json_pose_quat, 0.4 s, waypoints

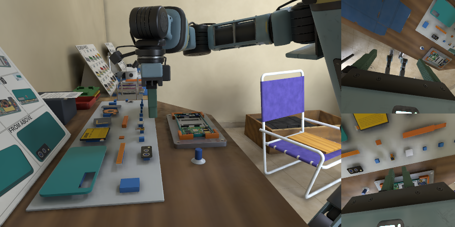R 510 -296 54, -1 0 -100, -25 -97 0, 22. L 500 73 284, 0 0 -100, 0 -100 0, 110. Base. Camera 669 261 226, -33 -90 -30, -94 35 -1
{"right": {"position": [0.510, -0.296, 0.054], "rotation": [0.002, -0.992, 0.128, 0.003], "gripper": 0.022}, "left": {"position": [0.500, 0.073, 0.284], "rotation": [0.000, -1.000, 0.000, 0.000], "gripper": 0.110}, "base": [0.000, 0.000, 0.000]}

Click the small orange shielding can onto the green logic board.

{"right": {"position": [0.588, -0.282, 0.042], "rotation": [0.002, -0.992, 0.128, 0.000]}}
